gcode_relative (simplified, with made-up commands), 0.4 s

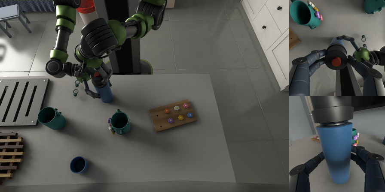R 420 -46 841, 64 75 -17, 76 -64 0, 54, tips 0 -34 144, 12 36 146, -12 37 146. L 423 -47 954, 0 1 -100, -39 -92 -1, 46, tips 0 32 145, 12 -32 146, -12 -32 146. Base. Camera 789 123 1501, -45 2 -89, 2 100 2

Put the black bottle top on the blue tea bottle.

T1 G91 G1 X0.0 Y0.0 Z0.0 A0.0 B0.0 C0.0 S39.1
T2 G91 G1 X0.3 Y-0.1 Z0.0 A0.5 B0.1 C6.6 S54.6
T2 M100 (thumb) 0.0 12.8 1.3
T2 M100 (index) 0.0 -9.8 1.2
T2 M100 (middle) 0.0 -10.7 1.2
